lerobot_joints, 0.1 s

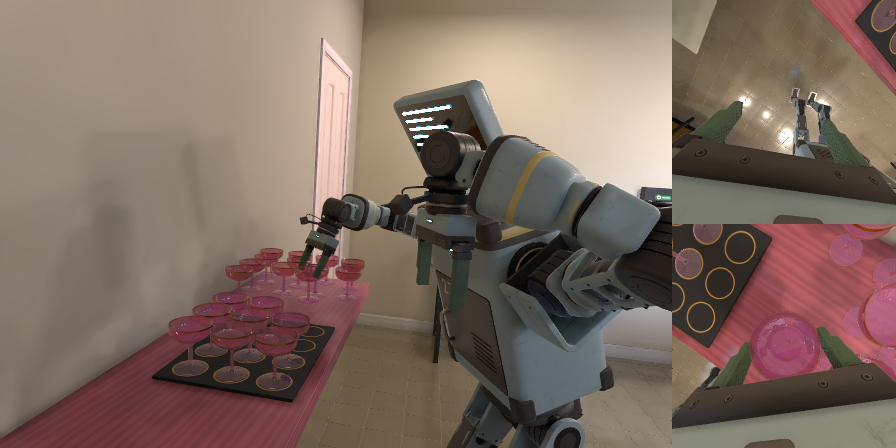R joints 104 89 -76 128 87 -73 20, 415 -387 118, 41 15 -90, 34 -94 0, 88. L joints 157 67 -102 121 -57 108 -122, 325 317 272, 0 0 -100, 0 -100 0, 110. Torso joints 469. Base. Camera 641 947 465, -22 -96 -14, -98 21 6
{"right_j1.pos": 103.5, "right_j2.pos": 89.4, "right_j3.pos": -75.9, "right_j4.pos": 127.9, "right_j5.pos": 87.1, "right_j6.pos": -72.9, "right_j7.pos": 19.8, "right_grip.pos": 80, "left_j1.pos": 156.7, "left_j2.pos": 67.0, "left_j3.pos": -102.3, "left_j4.pos": 121.3, "left_j5.pos": -56.6, "left_j6.pos": 107.5, "left_j7.pos": -122.4, "left_grip.pos": 100, "t1.pos": 469.0, "forward.pos": 0.0, "left.pos": 0.0, "turn_left.pos": 0.0}

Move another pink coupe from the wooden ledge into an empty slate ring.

{"right_j1.pos": 105.8, "right_j2.pos": 83.6, "right_j3.pos": -72.9, "right_j4.pos": 129.2, "right_j5.pos": 87.5, "right_j6.pos": -78.2, "right_j7.pos": 26.6, "right_grip.pos": 73, "left_j1.pos": 156.6, "left_j2.pos": 67.0, "left_j3.pos": -102.3, "left_j4.pos": 121.2, "left_j5.pos": -56.6, "left_j6.pos": 107.5, "left_j7.pos": -122.5, "left_grip.pos": 100, "t1.pos": 469.1, "forward.pos": -0.1, "left.pos": 0.0, "turn_left.pos": 0.0}
